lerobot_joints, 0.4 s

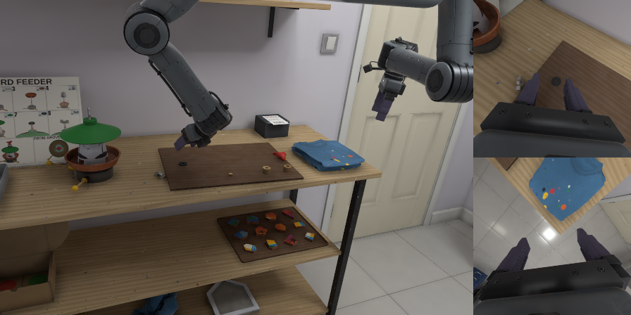R joints -27 -5 8 127 54 -99 57, 248 -310 232, 9 13 -99, 87 -48 2, 94. L joints 17 48 -96 91 54 -54 -105, 359 341 105, 67 33 -67, 43 -90 -1, 48. Torso joints 687. Base. Camera -780 553 576, 86 -30 -40, -30 -95 7
{"right_j1.pos": -27.4, "right_j2.pos": -5.1, "right_j3.pos": 7.6, "right_j4.pos": 127.3, "right_j5.pos": 53.5, "right_j6.pos": -98.8, "right_j7.pos": 56.8, "right_grip.pos": 100, "left_j1.pos": 17.5, "left_j2.pos": 48.1, "left_j3.pos": -95.8, "left_j4.pos": 90.9, "left_j5.pos": 53.9, "left_j6.pos": -53.9, "left_j7.pos": -105.0, "left_grip.pos": 52, "t1.pos": 687.1, "forward.pos": 0.0, "left.pos": 0.0, "turn_left.pos": 0.0}

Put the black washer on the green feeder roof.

{"right_j1.pos": -27.4, "right_j2.pos": -5.1, "right_j3.pos": 7.7, "right_j4.pos": 127.3, "right_j5.pos": 53.5, "right_j6.pos": -98.8, "right_j7.pos": 56.7, "right_grip.pos": 100, "left_j1.pos": 17.7, "left_j2.pos": 45.8, "left_j3.pos": -95.7, "left_j4.pos": 85.2, "left_j5.pos": 46.8, "left_j6.pos": -47.3, "left_j7.pos": -101.8, "left_grip.pos": 52, "t1.pos": 687.1, "forward.pos": 0.0, "left.pos": 0.0, "turn_left.pos": 0.0}
